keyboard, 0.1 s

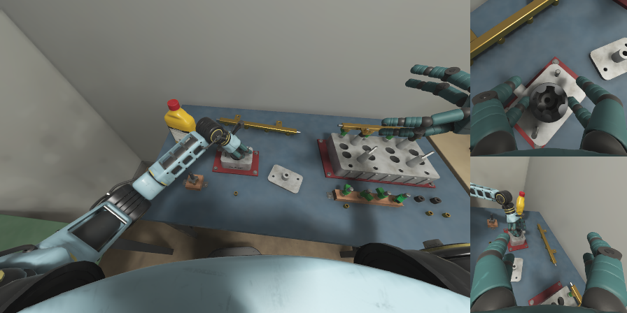R 350 208 278, -66 34 66, 54 -40 74, 112, tips 19 -66 131, 19 66 131, -19 66 131, -19 -66 131. L 20 544 413, 45 83 33, 59 0 -81, 81, tips 19 49 131, 19 -48 131, -19 -37 131, -19 37 131. Base. Head -3 56. Camera 648, 0 83 56, 100 0 0

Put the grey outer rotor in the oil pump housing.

L> f1
